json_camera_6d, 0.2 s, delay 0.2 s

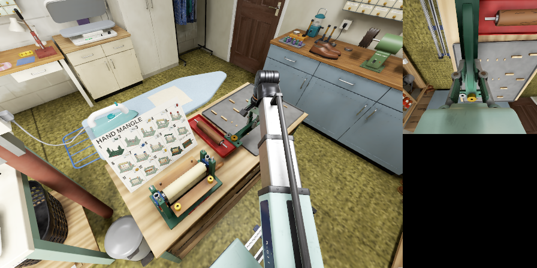R 237 -50 776, 0 64 77, -66 -58 49, 16. Base. Head 50 50. Camera 778, 0 -64 -77
{"arm": {"position": [0.237, -0.050, 0.776], "rotation": [-0.755, 0.504, -0.420, -0.656, -0.578, 0.486], "gripper": 0.016}, "base": [0.000, 0.000, 0.000], "head": [0.874, 0.874]}

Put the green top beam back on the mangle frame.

{"arm": {"position": [0.164, -0.031, 0.707], "rotation": [-0.754, 0.504, -0.420, -0.656, -0.577, 0.486], "gripper": 0.000}, "base": [0.000, 0.000, 0.000], "head": [0.874, 0.874]}
